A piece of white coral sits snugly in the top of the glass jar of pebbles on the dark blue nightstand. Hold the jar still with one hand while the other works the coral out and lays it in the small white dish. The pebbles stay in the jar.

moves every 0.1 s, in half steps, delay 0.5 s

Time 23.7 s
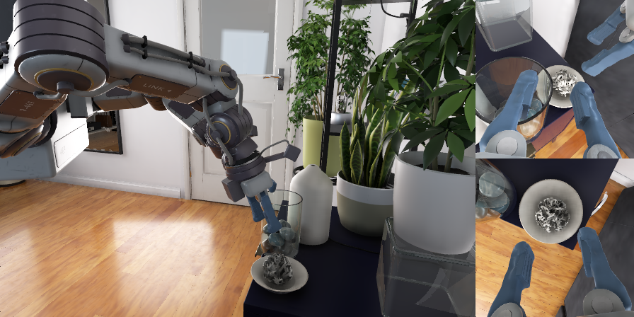C516 R515559366535594501543485411040e454487332 L513554392552536422415511449042e443504471

R509502626476460510500 L458498540
R510504623476462510492 L478500520499500503500
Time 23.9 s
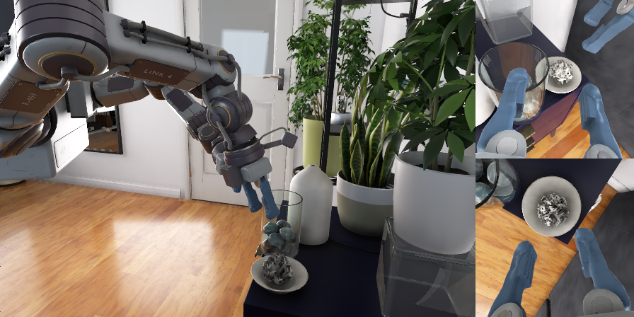C516 R514555368533594499551481416036e454486334 L507554398552536422415511449055e442500475

R509504608480466508500
R507504588484472504500
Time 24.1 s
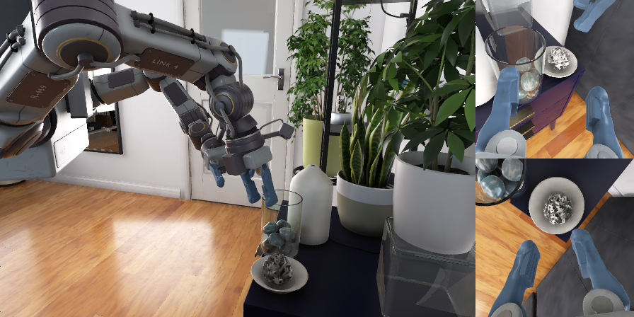C516 R514553375530595495563476426026e457482345 L498553407552536422415512449072e438494486

R505502556490482502500
L500502500
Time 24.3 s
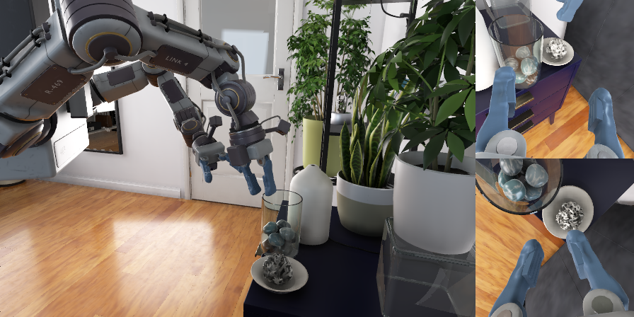C516 R514552382529596493569474433021e459481350 L494553411552536422415512449072e437493489

R502500510
hold
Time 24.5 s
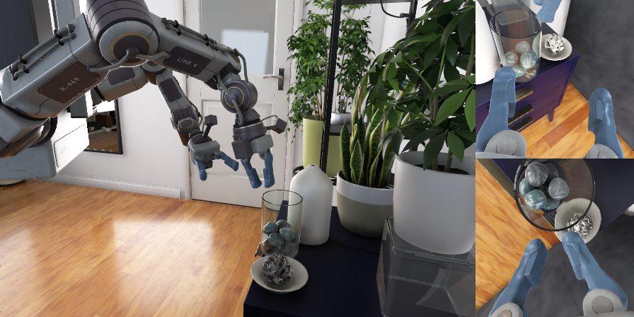C516 R515552392527596489577472442013e461481362 L491553414552536422415511449072e436492491

L500500500
hold
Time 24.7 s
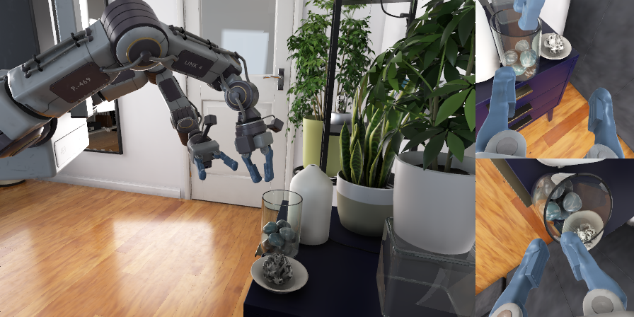C516 R516553400526596486582470451013e461483372 L491553414551536422415511449072e436492491

R501510491
R503528475
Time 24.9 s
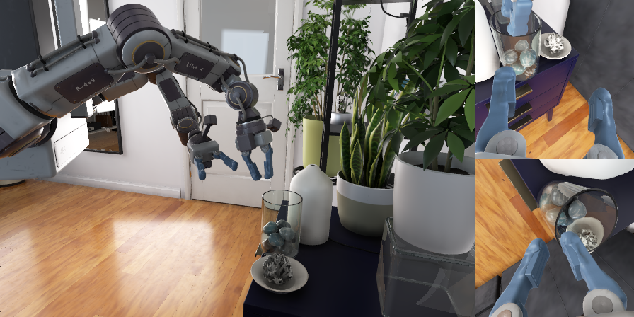C516 R516553404526595485584470455013e461483376 L491553414551536422415511449072e436492491

R503544469
R503556471
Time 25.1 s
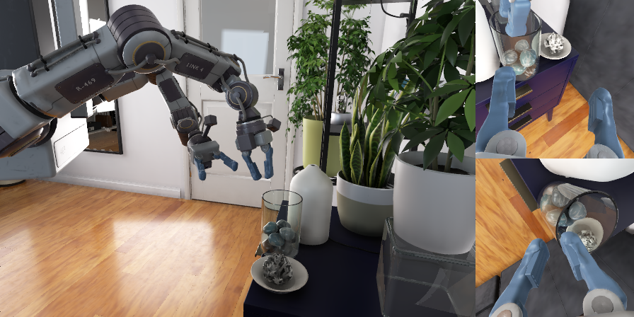C516 R516553404527595485584470455013e461483377 L491553414551536422415511449072e436492491

R501556480
R500554489
R500542496
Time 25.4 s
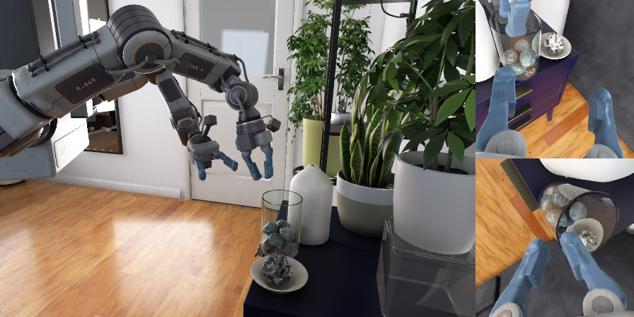C516 R516553404527595485584470455013e461484376 L491553414551536422415511449072e436492491

R499526498
R500512500
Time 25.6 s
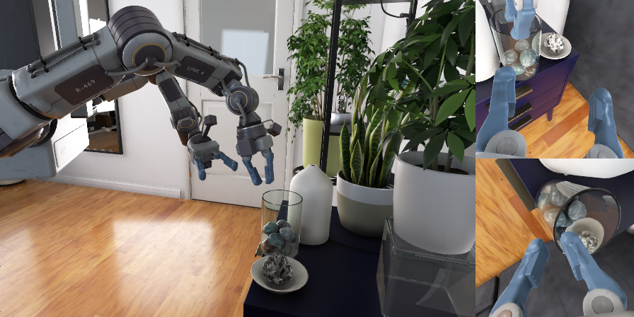C516 R517556401526595485584470455013e462485374 L491553414551536422415511449072e436492491

hold
R500502500500500500487
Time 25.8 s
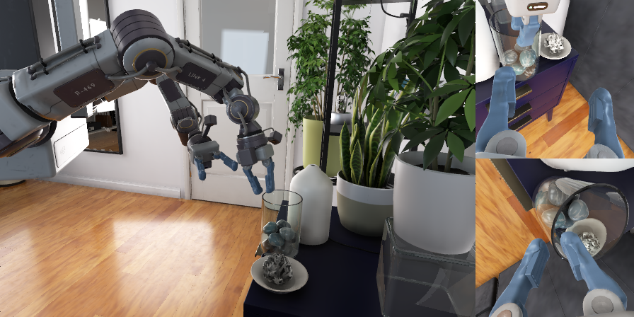C516 R517561399527595485584470455013e463487372 L491553414551536422415511449072e436492491

hold
R500500500
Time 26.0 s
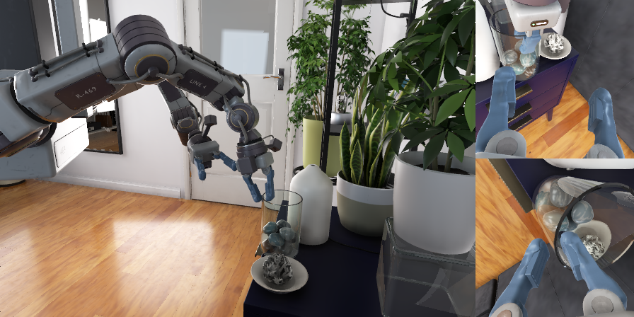C516 R517565399526595485584470455013e464488372 L491553414551536422415511449072e436492491

hold
hold
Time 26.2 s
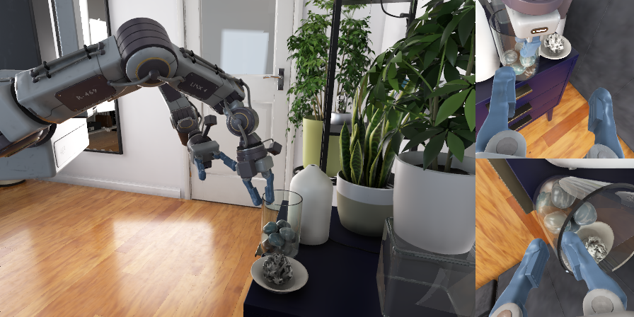C516 R517566399527595485584470455013e464489372 L491553414551536422415511449072e436492491

hold
hold
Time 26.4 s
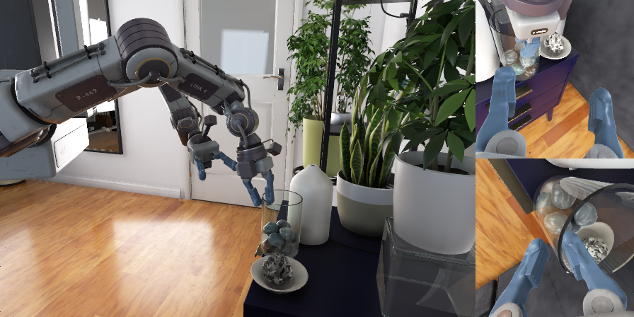C516 R517567399527595485584470455010e464489372 L491553414551536422415511449072e436492491

hold
R500492500
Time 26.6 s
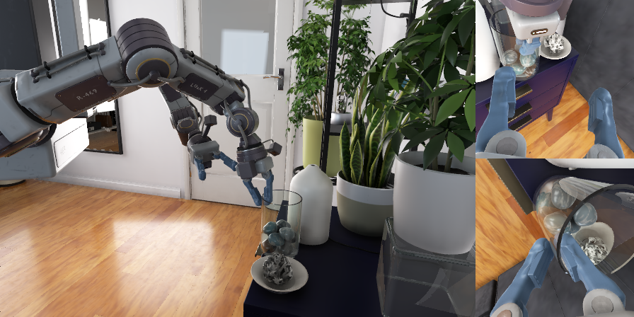C516 R517567399527595485584470455003e464489372 L491553414551536422415511449072e436492491

R500476500500500500500
R500458500
